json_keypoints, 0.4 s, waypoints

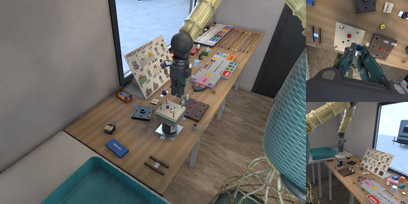R 565 52 231, 0 -1 -100, 9 -100 1, 15. Base. Camera 193 676 744, 50 -60 -63, -77 -64 0
{"arm": {"points": [565.2, 53.3, 351.1, 563.4, 69.9, 231.0, 566.7, 34.7, 231.2]}, "base": [0.0, 0.0, 0.000]}

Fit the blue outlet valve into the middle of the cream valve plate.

{"arm": {"points": [554.3, 88.4, 314.1, 552.7, 102.5, 194.1, 555.3, 74.1, 194.2]}}
